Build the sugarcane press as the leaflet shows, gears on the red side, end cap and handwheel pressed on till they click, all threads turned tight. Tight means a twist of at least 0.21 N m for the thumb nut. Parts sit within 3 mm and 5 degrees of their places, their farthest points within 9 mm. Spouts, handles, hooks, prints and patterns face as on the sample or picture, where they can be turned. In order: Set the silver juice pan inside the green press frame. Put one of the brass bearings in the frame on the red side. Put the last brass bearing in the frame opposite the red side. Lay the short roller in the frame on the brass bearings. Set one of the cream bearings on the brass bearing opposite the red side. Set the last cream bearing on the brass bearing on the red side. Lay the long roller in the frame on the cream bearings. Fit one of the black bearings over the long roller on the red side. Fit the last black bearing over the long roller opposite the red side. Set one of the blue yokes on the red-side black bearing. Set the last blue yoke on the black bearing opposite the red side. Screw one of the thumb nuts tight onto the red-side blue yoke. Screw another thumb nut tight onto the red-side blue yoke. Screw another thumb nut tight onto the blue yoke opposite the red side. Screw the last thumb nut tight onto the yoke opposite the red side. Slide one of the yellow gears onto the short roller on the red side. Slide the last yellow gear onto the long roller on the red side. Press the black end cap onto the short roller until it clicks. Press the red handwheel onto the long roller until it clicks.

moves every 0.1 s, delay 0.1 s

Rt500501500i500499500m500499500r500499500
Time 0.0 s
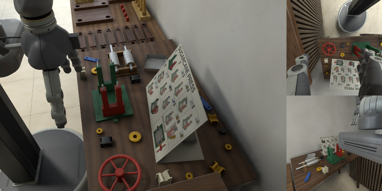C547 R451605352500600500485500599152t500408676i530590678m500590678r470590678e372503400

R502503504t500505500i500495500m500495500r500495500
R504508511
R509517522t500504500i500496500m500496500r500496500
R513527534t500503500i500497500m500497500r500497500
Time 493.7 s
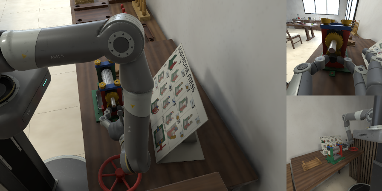C547 R472689405467521592594500534020t500473675i530594676m500517676r470595676e488580371

R499499502
R500499498
R500499496
R500499497
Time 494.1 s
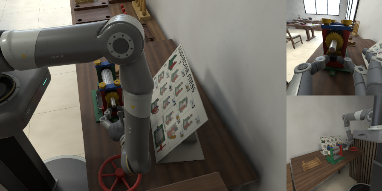C547 R472689404466520592594500535019t500474675i530594676m500517677r470595676e488581370

R500500498t500526489m500459476
R501500498
hold
Rt500519492m500467483
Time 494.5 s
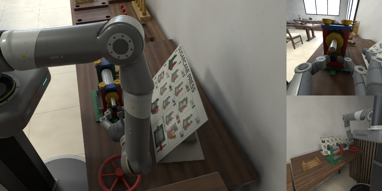C547 R472689404466520592594500535019t500476674i530594676m500517677r470595676e488581369

R500499499t500507498m500488496
Rt500499500m500501500
R500500500t500498500m500502500
R500499500t500497500m500503500
R500495500t500496500m500503499
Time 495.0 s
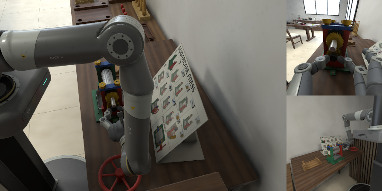C547 R472689404466520592594500534022t500474675i530594676m500520678r470595676e488581369

R501491497t500494501i500514493m500507500r500514493
R504489485i500520489r500520489
R507486475t500499501r500517490
R506474481i500515490r500515489e496479492
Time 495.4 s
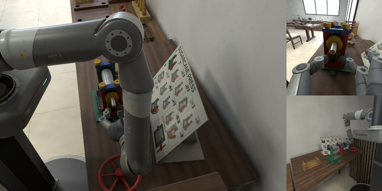C547 R473686401467520592594500534034t500469675i530605671m500526678r470606671e488578367

R502464494i500512491m500501500r500512491
R499474501i500510492
Rr500506496
hold
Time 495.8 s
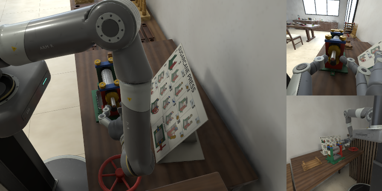C547 R474674396467521592594499534035t500469676i530622660m500528678r470622659e485567366

hold
hold
hold
R502480495r500502498
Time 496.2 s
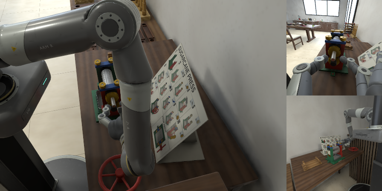C547 R474674396467520592594500534035t500469676i530624657m500528678r470623659e485568365

R504460491
R504452489e483458495
R504453489e481461495
R505454490r500503497e479462493
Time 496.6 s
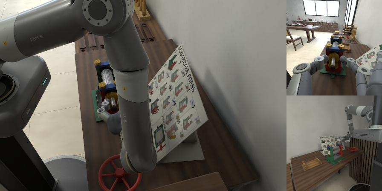C547 R475660393467521592594499534035t500470676i530624657m500528678r470623659e481555364

R504454489e478463491
R503453489e476464490
R505453489e475466490
R505454490
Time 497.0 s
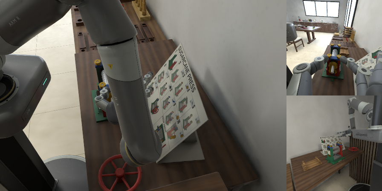C547 R477640388467521592594500534035t500470676i530624657m500528678r470622659e470538361

R504457491
R502473494
R501491497
R501499500
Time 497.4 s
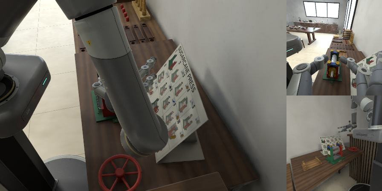C547 R479623384467521592594499534035t500470676i530624657m500528678r470622659e460527357

hold
hold
hold
R502500501500501499500
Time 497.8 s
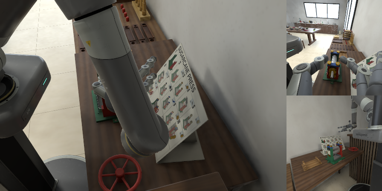C547 R479623384467520592594500534035t500470676i530624657m500528678r470622659e460527357

R503500501500501497500
R503499501500502496500
R504498501500502496500
R506498502500503495500
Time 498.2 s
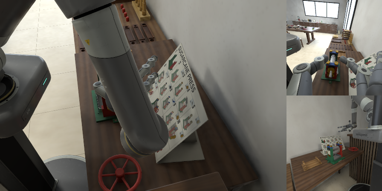C547 R480623385469522593595496532035t500470676i530624657m500528678r470622659e460526357

R508498502500503493500e493495498
R508497502500504492500e492493496
R509496501500505491500e491492498
R511495501500505490500e491492499
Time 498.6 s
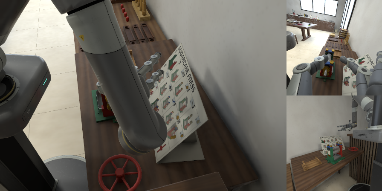C547 R483622386474524594595488529035t500470676i530624657m500528678r470622659e457524357

R513495502499505489500e489492499
R513495501499505488500e488490499
R513495500498506487500e487490498
R515494499498507486500e486489499
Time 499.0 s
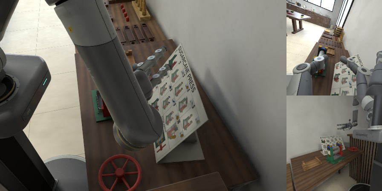C547 R488620386486528595594474522035t500470676i530624657m500528678r470622659e452520356

R516493499497507485500e485489499
R516493498496507485500e483489499
R517492496496507484500e482489499
R517491494495507483500e481489500
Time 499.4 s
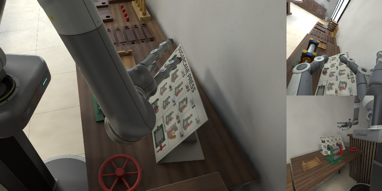C547 R496617386504533594587452514035t500470676i530624657m500528678r470622659e446515356

R518491493494507482500e480488500
R518491492492507482500e478488500
R517491490491507482500e477487501
R516490488490508482500e476488501
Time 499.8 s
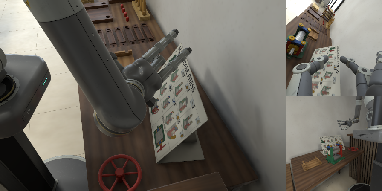C547 R505614383523538590572432511035t500470676i530624657m500528678r470622659e437510356

R515489486489508482500e474489502
R514489484488507482500e474489503
R513489482487507483500e474490503
R513489480485507483500e472490503
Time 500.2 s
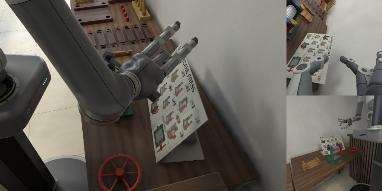C547 R512609376543543579552416517035t500470676i530624657m500528678r470622659e427505356

R510489478484507483500e471491504
R508488477483507484500e470492505
R506489475482507486500
R504489474481507487500
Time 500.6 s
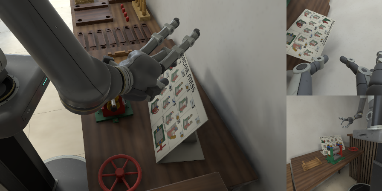C547 R517604366562547563533412533035t500470676i530624657m500528678r470622659e415501358

R501489473480507488500
R498489471479507489500
R495490470478506490500
R492491470477506492500
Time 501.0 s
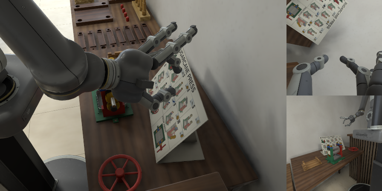C547 R518600353576550541521420556035t500470676i530624657m500528678r470622659e401499361

R491492469477507494500
R492495472480508498500e474500511
R501503481489512502500e489500510
R514513495502517506500e507500504
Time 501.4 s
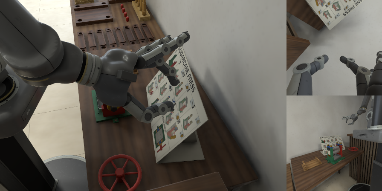C547 R515597341583552520520438576035t500470676i530624657m500528678r470622659e389499365

R520522508512520509500e520499500
R519526515515521510500
R513528519516521510500
R509530525516520510500
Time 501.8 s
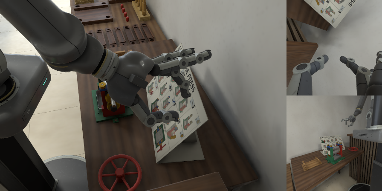C547 R520603339580560502545438564035t500470676i530624657m500528678r470622659e395498365

R505530525515519511500
R499524516511519511500
R495511499506518509500
R492502486501516508500
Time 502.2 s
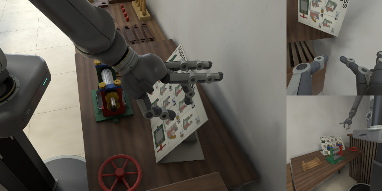C547 R523617349567574492573437528035t500470676i530624657m500528678r470622659e404499364

R490497481499514508500
R488495482499512509500
R486495486500512509500
R484496490501511509500
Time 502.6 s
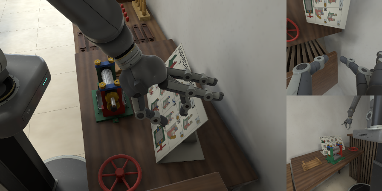C547 R518617342554582479584447510035t500470676i530624657m500528678r470622659e404499365

R484496494502510509500
R483496498503510509500
R483496501504509509500
R483496504504508509500
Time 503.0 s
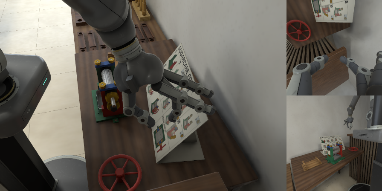C547 R510616339539589475591459494035t500470676i530624657m500528678r470622659e402499365

R484496506505507509500
R484496509505506509500
R485495511505506508500
R486495512506505507500
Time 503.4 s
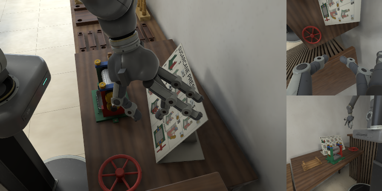C547 R502614342524595478594472481035t500470676i530624657m500528678r470622659e401499365

R487495512506504507500
R489495512506504507500
R490494513506503506500
R490495513506503506500
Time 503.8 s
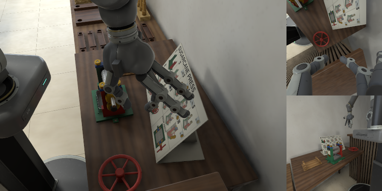C547 R496612347513598485595483473035t500470676i530624657m500528678r470622659e400499366

R491494513506503505500e500500504
R492495512505502504500
R492494513506502505500
R491494514506502505500
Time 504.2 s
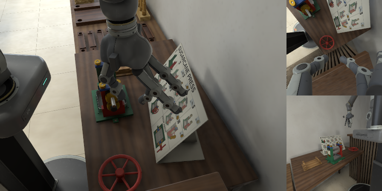C547 R493610352507599491595490469035t500470676i530624657m500528678r470622659e399499367

R494495510504501503500
R497497507503501502500
R498497505
R498498503502500501500
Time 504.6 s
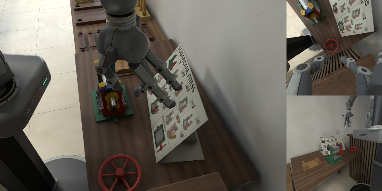C547 R490607357501600498594498466035t500470676i530624657m500528678r470622659e399499367

hold
R499500500
hold
hold
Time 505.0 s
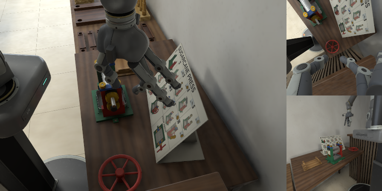C547 R489607358500600500594500466035t500470676i530624657m500528678r470622659e399499367

R499507500t500496500m500504500
R499516498
R499532496497501501500
R497546495495501502500
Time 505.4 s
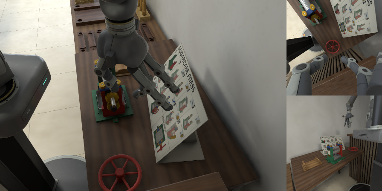C547 R489610358500600500594500466040t500467676i530624657m500530678r470622659e400499367

R496552495492501503500
R495552495489502503500
R495552494488502503500e542512481
R495552494487502503500e548516483
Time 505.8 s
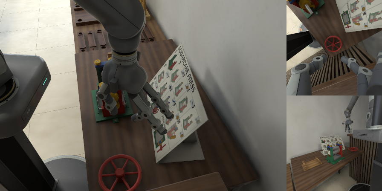C547 R487635355494599487593500463043t500466676i530624657m500532678r470622659e414501359

R496553493487503503500
R496553494487502503500
R495553494488502504500
R495552493490502503500
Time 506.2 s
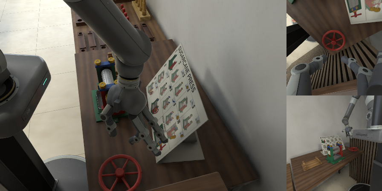C547 R485655352488595471592499460043t500466676i530624657m500532678r470622659e437510354

R496552493494501501500
R496551493497500500500e540533502
R496543494
R498534495
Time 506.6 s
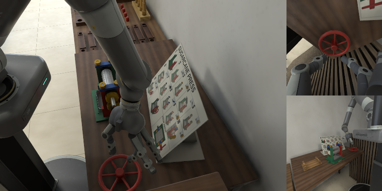C547 R482680349484591462591499458043t500466676i530624657m500532678r470622659e458525355

R499523496
R498514497
R499507498
hold
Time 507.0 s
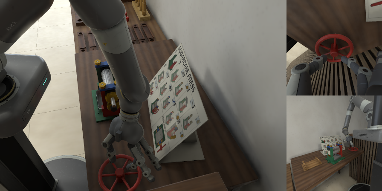C547 R482690347484591462591498458043t500466676i530624657m500532678r470622659e466533356

hold
R500500500
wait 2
R499507496
R498514493500499499500
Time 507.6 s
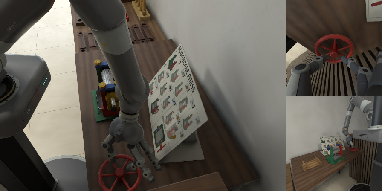C547 R482690347485591462591498459043t500466676i530624657m500532678r470622659e466533356

R498518493
R497517494
R498512495
R498508497
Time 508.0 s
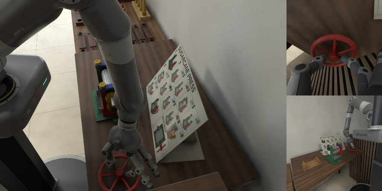C547 R481698344485591462591497459043t500466676i530624657m500532678r470622659e470538357

R499505497
R499503498
hold
hold
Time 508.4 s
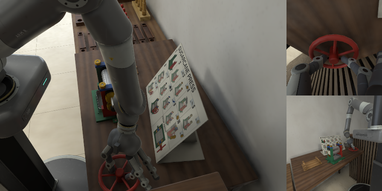C547 R481700343486591462591497459043t500466676i530624657m500532678r470622659e472540357

R500500500
hold
Rt500504500m500496500r500502498
Rt500505500m500495500
Rt500505500m500495500
Rt500505500m500495500r500503497
Rt500505500m500495500
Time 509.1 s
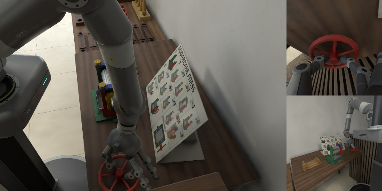C547 R481700343486591462591497459035t500470676i530624657m500528678r470621660e472540357

Rt500505500m500499500
R500500500t500504499m500493498r500503497
Rt500512496i500494505m500480493r500500499
Rt500513495i500493506m500478491r500495504
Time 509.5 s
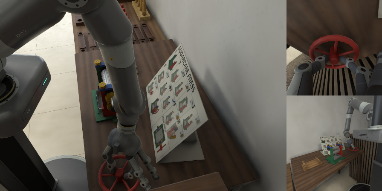C547 R480700343486591462591497459030t500473676i530624657m500526679r470621660e472540357

R500498501i500492506m500480492r500493505
R500494502502499500500t500514495i500492506m500479492r500494504
R499488505507497498500t500515495i500492506m500477491r500496503
R498483509512495495500t500517494i500492505m500473489e477475479
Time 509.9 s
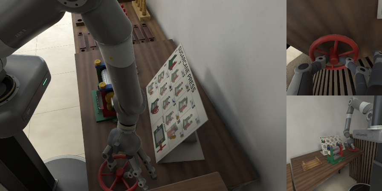C547 R481699343486592463592498460026t500474675i530616664m500524678r470609669e471539356

R497480513517492493500t500520492i500492505m500469486r500502499
R496481516520491493500t500523491i500492505m500465484
R496484516520491494500t500526489i500492505m500461481
R496487515520491495500t500528488i500492505m500458478r500499500e472488461
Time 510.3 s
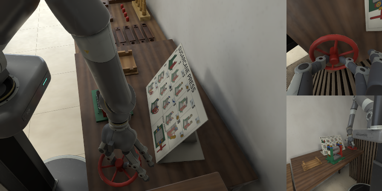C547 R480691349498599484595497470025t500475675i530606670m500523678r470608670e459528346

R497489513518492496500i500493504e475496456
R497491510515494497500r500498501e476503452
R498493509514495498500i500498501r500495503e476509449
R498493509514495498500i500499500r500494503e474515446
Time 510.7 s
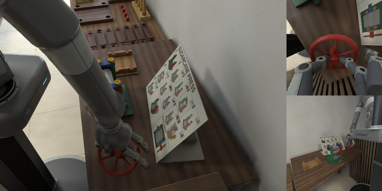C547 R479687355504600507598498480025t500475675i530598675m500523678r470607670e448525329

R498493509514494498500e471520444
R498493510514494498500i500499500r500497502
R499493510515494498500i500498501r500496502e469530446
R498492512518493499500e466540444
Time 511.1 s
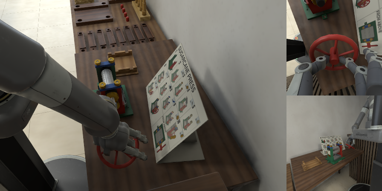C547 R477684360505595529599498489025t500475675i530596676m500523678r470601674e437532307

R498491515521491499500r500499500e464550444
R498490517523491500500r500498500e468556450
R498490518523491501500e473561458
R499490519523490501500r500497501e481565467
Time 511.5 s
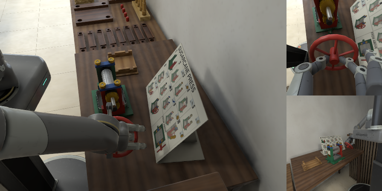C547 R477681366502585552600498499025t500475675i530595677m500523678r470598675e423551285

R499491520523490502500e490564476
R500493522523491504500
R502496523522491504500
R503499519517493504500
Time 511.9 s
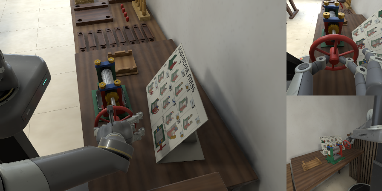C547 R476676376488559580599499515025t500475675i530595677m500523678r470595676e418578274

R502502514511495503500
R500502509506497502500
R499501505504499501500
R499500502
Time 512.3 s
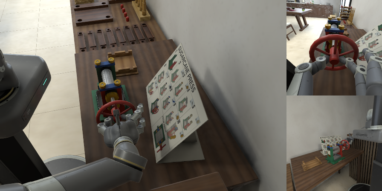C547 R477676383479543588597499523025t500475675i530595677m500523678r470595676e423593274

R500499501
R500499501500500500500
hold
hold
